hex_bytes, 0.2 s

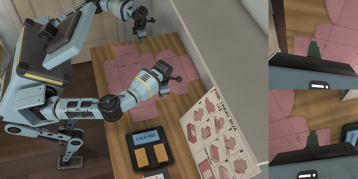R 106 1188 836, -1 100 -2, 23 -2 -97, 0. L 4 1173 1229, 0 100 0, 22 0 -98, 0. Base. Camera 1271, -2 80 59, 100 3 0

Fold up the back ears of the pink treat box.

83D7BF8EE7FB8017E8FFF8A378190E8118197E3FF1800800800
